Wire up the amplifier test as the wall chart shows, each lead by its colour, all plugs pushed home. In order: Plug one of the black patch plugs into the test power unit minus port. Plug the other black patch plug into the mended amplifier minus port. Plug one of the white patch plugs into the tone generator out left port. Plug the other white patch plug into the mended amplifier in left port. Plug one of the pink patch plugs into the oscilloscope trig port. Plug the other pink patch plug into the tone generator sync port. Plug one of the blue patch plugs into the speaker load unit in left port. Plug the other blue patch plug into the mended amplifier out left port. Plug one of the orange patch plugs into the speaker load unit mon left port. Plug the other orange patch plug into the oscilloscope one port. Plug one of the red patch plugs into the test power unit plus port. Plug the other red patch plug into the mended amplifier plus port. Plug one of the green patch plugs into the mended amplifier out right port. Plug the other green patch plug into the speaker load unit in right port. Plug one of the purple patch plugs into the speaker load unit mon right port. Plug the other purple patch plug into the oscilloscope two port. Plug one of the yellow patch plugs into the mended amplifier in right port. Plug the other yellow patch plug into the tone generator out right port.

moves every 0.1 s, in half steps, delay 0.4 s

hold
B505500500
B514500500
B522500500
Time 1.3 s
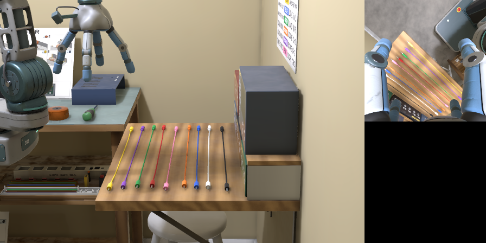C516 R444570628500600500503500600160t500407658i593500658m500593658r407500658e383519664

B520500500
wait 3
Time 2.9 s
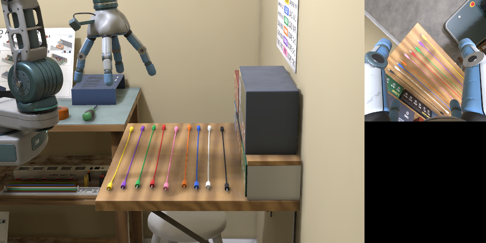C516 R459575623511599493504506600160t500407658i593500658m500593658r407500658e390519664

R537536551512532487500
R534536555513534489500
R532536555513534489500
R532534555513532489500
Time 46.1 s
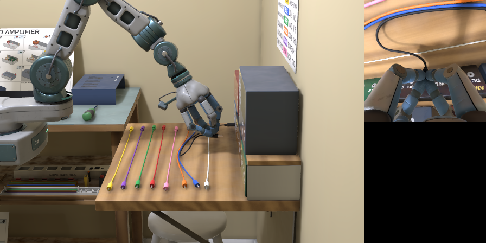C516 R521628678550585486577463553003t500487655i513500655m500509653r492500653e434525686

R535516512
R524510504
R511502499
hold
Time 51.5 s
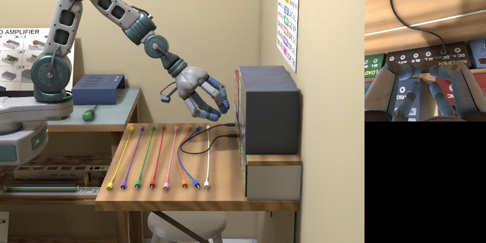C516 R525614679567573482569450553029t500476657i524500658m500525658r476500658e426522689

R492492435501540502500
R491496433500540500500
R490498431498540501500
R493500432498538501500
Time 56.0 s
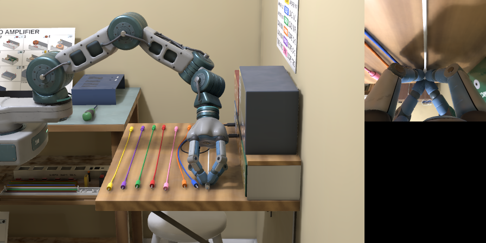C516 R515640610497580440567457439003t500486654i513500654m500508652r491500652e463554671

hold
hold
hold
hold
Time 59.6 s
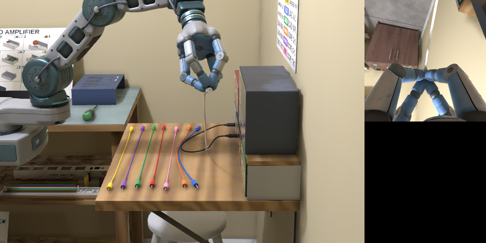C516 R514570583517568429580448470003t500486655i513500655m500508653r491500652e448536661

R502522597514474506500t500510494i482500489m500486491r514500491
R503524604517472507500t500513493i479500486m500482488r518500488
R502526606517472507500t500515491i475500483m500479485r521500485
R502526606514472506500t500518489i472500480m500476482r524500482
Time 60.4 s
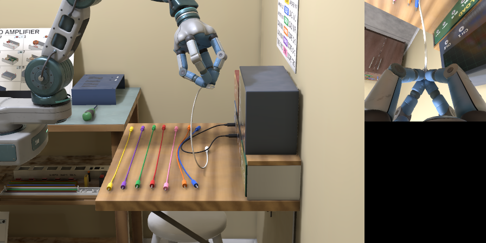C516 R516575611528578444589456484004t500486654i513500655m500509653r491500653e434525672

R504526607502472504500
R503526608502472504500t500515491i475500483m500480486r520500486
R503526606504472503500t500510495i483500489m500487492r513500492
R503526606504470503500t500506497i488500493m500492495r508500496e483498529
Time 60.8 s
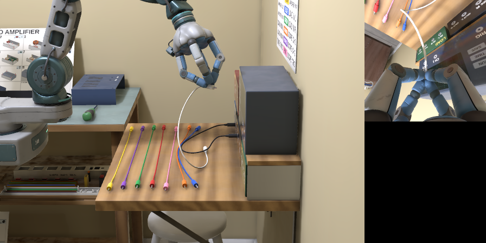C516 R517582637537582457592460503003t500486654i513500655m500508653r491500652e426521678

R504526607503470501500t500508496i486500492m500490494r510500494
R503526608501472502500t500506497i488500493m500492495r508500495
R503526606502472504500r509500495
R503528606504472503500
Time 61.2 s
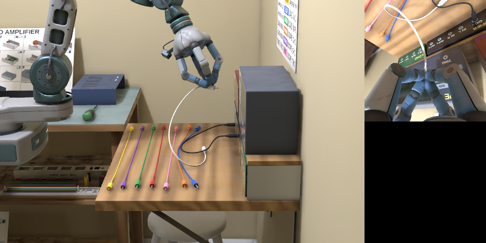C516 R518588660544583466590461521004t500486655i513500655m500509653r490500653e421520684

R504526607504470503500
R503526608501470502500
R503526606501472502500t500508496i486500492m500489494r511500494
R504526607501472502500t500506497i488500493m500491495r509500495
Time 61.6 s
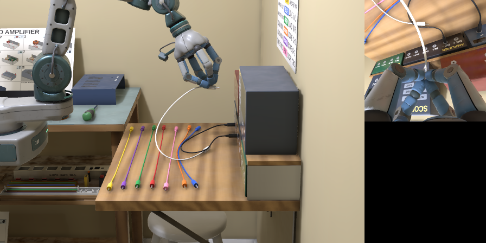C516 R520593683548584477584463539005t500486655i513500655m500509653r490500653e420520690

R505524605501472502500t500508496i486500491m500489493r511500493
R504526603502472504500t500506497i488500493m500491495r509500495
R506526593502474504500t500508496i486500491m500489493r511500493
R518522572501480502500t500506497i488500493m500491495r509500495
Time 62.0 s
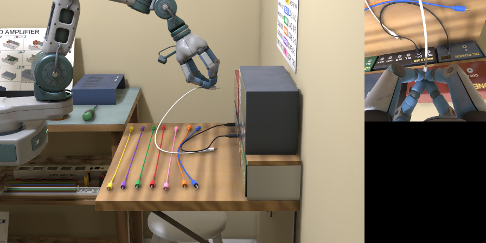C516 R521599706551585488575463556005t500486655i513500655m500509653r490500653e422521696

R528520547502486499500t500509495i484500490m500487492r513500492
R534518523502492499500t500508496i486500492m500489494r511500494
R536514509
R525508501t500507497i487500493m500491495r509500495
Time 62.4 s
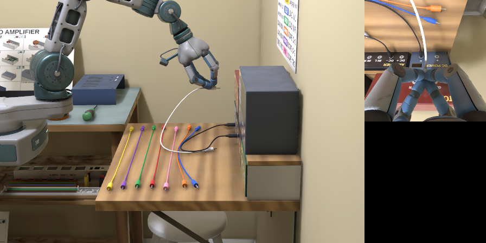C516 R522605727550587498564465569005t500486655i513500655m500509653r490500653e426524703

R511504499i488500493
R502500499
hold
hold
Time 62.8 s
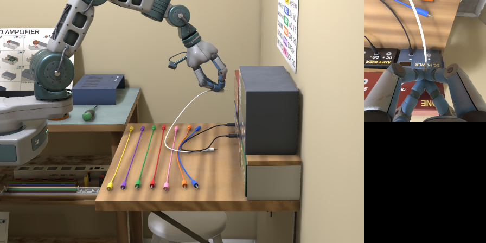C516 R529608732550587501560465572005t500486655i513500655m500509653r490500653e433527707

hold
hold
R508500498499500503500
R515500499500498504500
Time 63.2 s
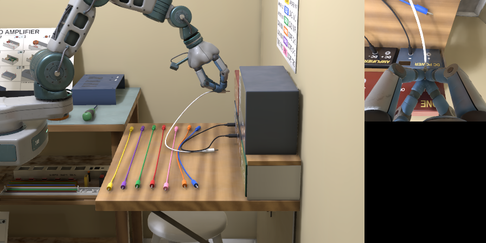C516 R530608732550586501560464572005t500486655i513500655m500509653r490500653e434528707

R517500498
R513500498
R509500500
R510500502
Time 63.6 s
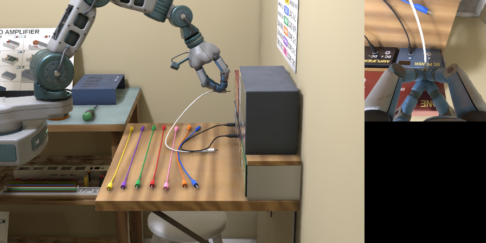C516 R531608732549587501560465572005t500486655i513500655m500509653r490500653e435528707

R509498500
R509500500
R509500500
R509498500
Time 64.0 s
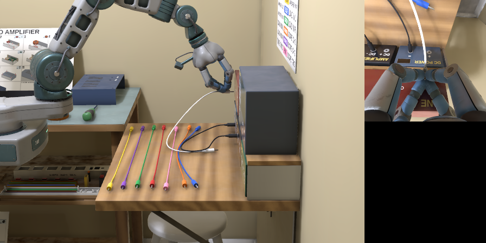C516 R534609732548587501560466572005t500486655i513500655m500509653r490500653e437530707

Rt500509495i484500490m500487492r513500492
Rt500512493i480500487m500484489r516500489
Rt500514491i477500484m500480486r520500486
Rt500516489i473500481m500477483r523500483
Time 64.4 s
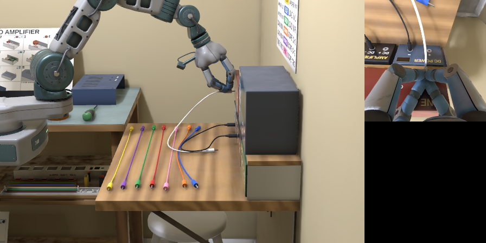C516 R535609732548588501560466572005t500486655i513500655m500509653r490500653e439531707

Rt500519488i470500478m500475480r526500481
R506498499t500520487i469500476m500473479r527500479
R510496497500500496500
R513496498500500487500
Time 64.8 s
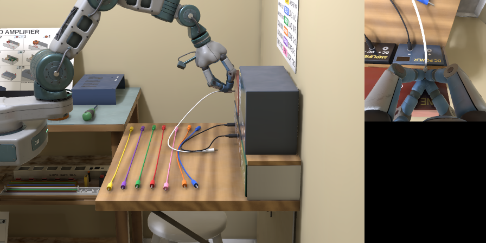C516 R535608732548588501560466572004t500486655i513500655m500509653r491500653e439531707

R510498497500500473500
R512496496500500464500
R514496497500502460500
R521496496500502460500
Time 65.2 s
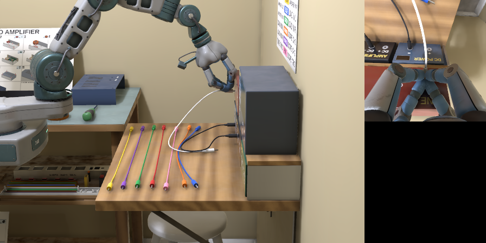C516 R536608732549587501560465572003t500486654i513500655m500508653r491500652e439531707

R521498496498500461500
R522496496499500467500
hold
R521494496
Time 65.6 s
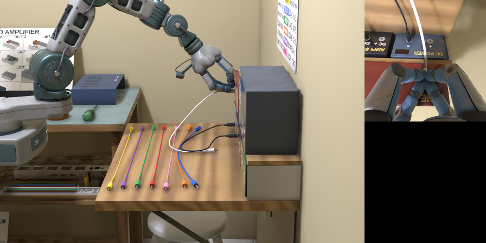C516 R537608732568573501550453572004t500486654i513500655m500508653r491500652e434528708

R521494496501502493500
hold
hold
R514496497i469500477m500474480r526500480
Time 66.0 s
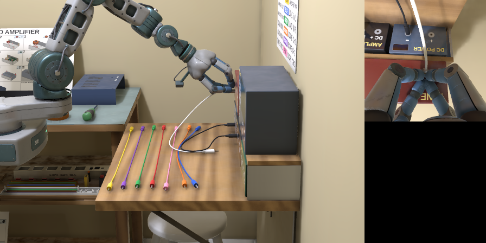C516 R537608732578562501542446573004t500485654i513500655m500508653r491500652e432528709

R506500499t500514492i478500485m500483488r518500488
R504500500t500501499i495500497m500500499r500500499
R502500499t500492502i509500502m500514504r487500504
R499500498t500490503i511500503m500515505r486500505
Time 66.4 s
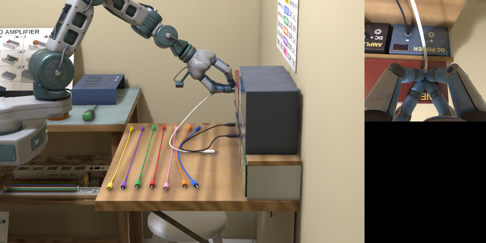C516 R537608732578562500542446573004t500485654i513500655m500508653r491500652e432528709

R497500499t500490504i513500504
R491488500t500493503i511500503m500512505r487500505
R483474497500500500500t500499501i504500501m500511504r487500505
R469462491499500503500i499500500m500510503r488500504
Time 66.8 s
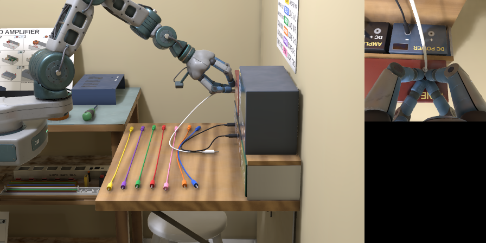C516 R537608732580560500541445573011t500482655i515500655m500512653r488500653e432527710

R458460483499500507500t500502499m500503501r494500502
R464480464501502520500m500499499r501500499
R477504445502502530500m500497499r504500499
R486518427502500535500m500497499
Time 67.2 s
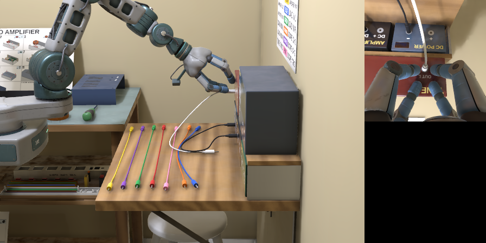C516 R534605731580560500541445573031t500474658i527500658m500525658r475500658e429526709

R487518419503500532500r503500499
R483516408502502521500
R481516395
R479516390
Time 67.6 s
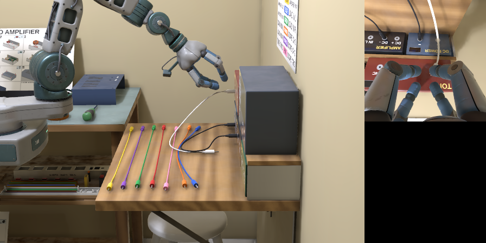C516 R527602723570572500550452572030t500476657i524500658m500525658r474500658e422522702

R479516390
R479528394501502502500
R480544402
R484558414
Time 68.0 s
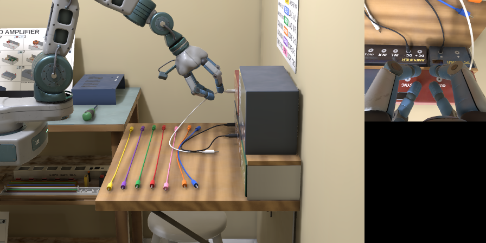C516 R523606703561580500556457571029t500476657i524500658m500524658r476500657e422521691

R485564425
R489560447
R494550470
R496532488
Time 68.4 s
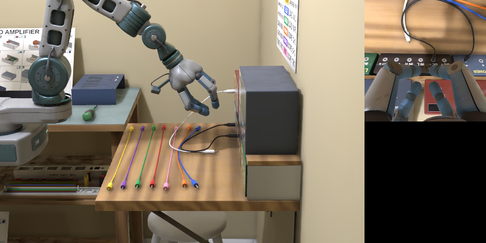C516 R518613682560580500557457571029t500476657i524500658m500524657r476500657e419520680

R497514495
hold
hold
hold
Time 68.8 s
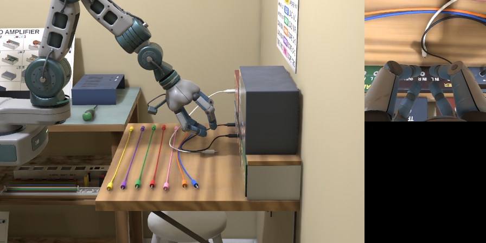C516 R516625672560580500557457570029t500476657i524500658m500524657r476500657e425522674

R507522501500498500500
R513544500500496500500
R513552498
R504542500
R500530500
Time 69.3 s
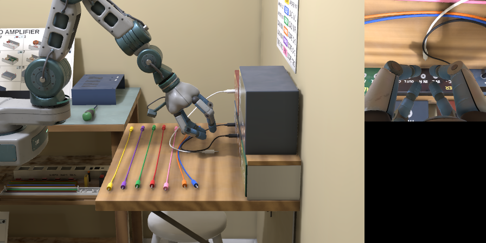C516 R516626672560580500557457570029t500476657i524500658m500524657r476500657e426522673

R500522500
R500516500
R500512500
R500512500
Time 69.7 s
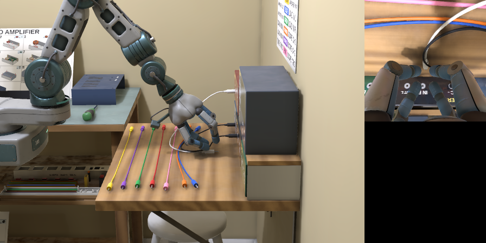C516 R518634672560580501556458571029t500476657i524500658m500524657r476500657e435526672

R500512500
R500512500i496500500m500495500r505500500
hold
Rm500495500
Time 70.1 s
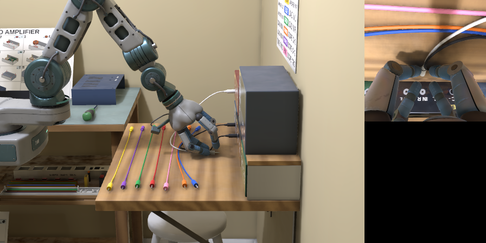C516 R518639672560580501555457571029t500476657i523500657m500524657r476500657e438527672

hold
Rt500503499i493500497m500492496r507500496
hold
Rm500494497r506500497
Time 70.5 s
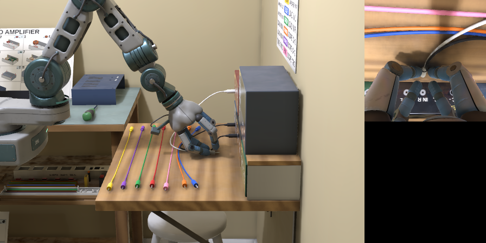C516 R518639671560580501555457571024t500478656i520500657m500521658r479500657e438528672

hold
hold
hold
hold
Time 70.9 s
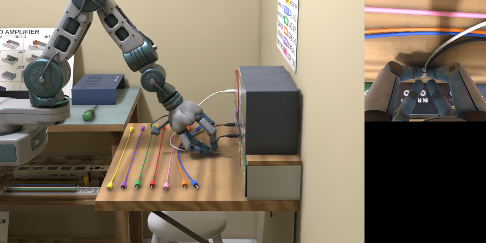C516 R518639671560580501556458572015t500481655i517500656m500514655r485500655e438528672

hold
R501504502
R501496502
R501486502
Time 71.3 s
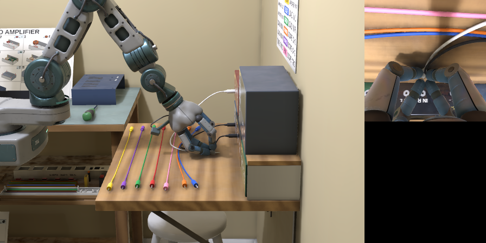C516 R518639672560580501555457572013t500481655i514500654m500512654r487500654e438528672

R500478500
R499470498t500502499i498500499m500498499r502500499
R499466498i497500499m500497499r503500499
R500464500t500503499i496500498m500496498r504500498
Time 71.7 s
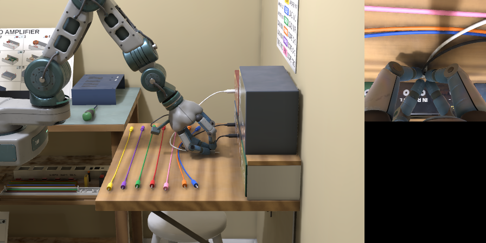C516 R518639672560580501556458572012t500481655i513500654m500512654r487500654e438528672

R500472500t500503499i495500498m500495498r505500498
R500484500t500504499i494500497m500494497r506500497
Rt500504498i493500496m500493496r507500496
Rt500505498i492500496m500492495r508500496
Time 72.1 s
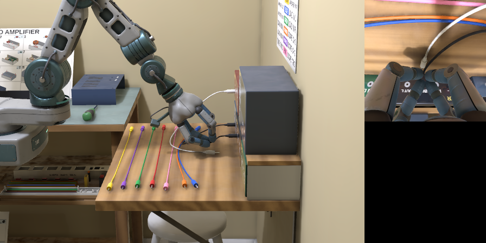C516 R518632672560580501555457571011t500482655i512500654m500512654r488500654e434525672

Rt500505498i491500496m500490495r509500496
Rt500506498i490500495m500489494r510500495
hold
Rt500504498i492500496m500491495r508500496
Rt500499500i501500499m500500499r499500499
Rt500493503i510500503m500509503r489500503
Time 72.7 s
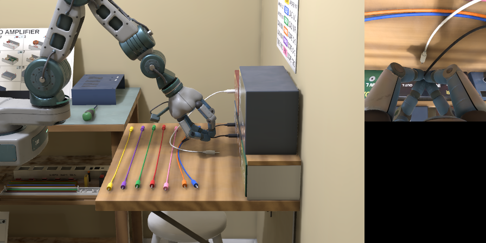C516 R518629672560580501556457571006t500486654i510500653m500511654r491500653e431524672

Rt500491503i513500504m500513504r486500504
Rt500492503i514500504m500511503
Rt500496501i508500502
Ri503500501
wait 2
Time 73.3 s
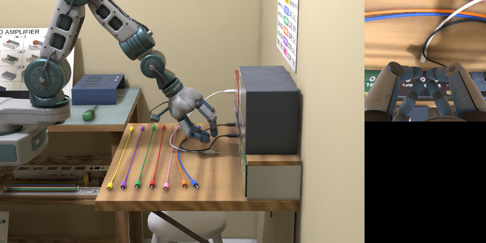C516 R518629672560580501556457571022t500478657i519500656m500519657r481500656e431524672

hold
R498496501
R494490501
R491484500
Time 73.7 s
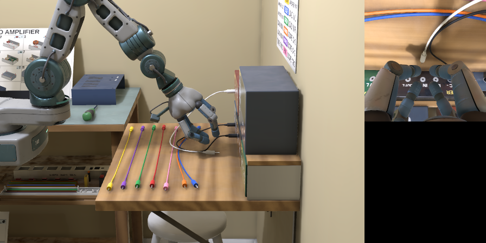C516 R518629672560580501556457571029t500476658i524500658m500524657r477500657e431524672

R491484500
R493488499
hold
hold
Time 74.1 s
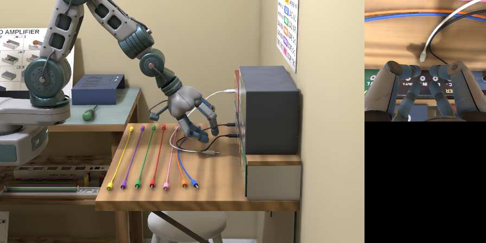C516 R517628672560580501555457571029t500476658i524500658m500524657r477500657e429523672

hold
R508518498499514498500
R515536495499530498500
R514548497500528500500
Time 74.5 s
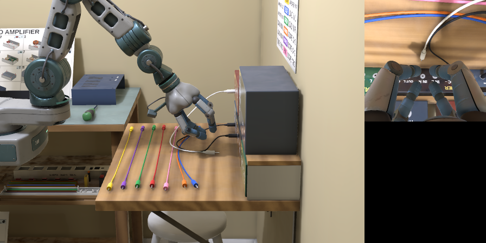C516 R516626672560580501556457571029t500476658i524500658m500524657r477500657e427522673

R510548497500518500500
R503538496500510500500
R502524499
R500516500
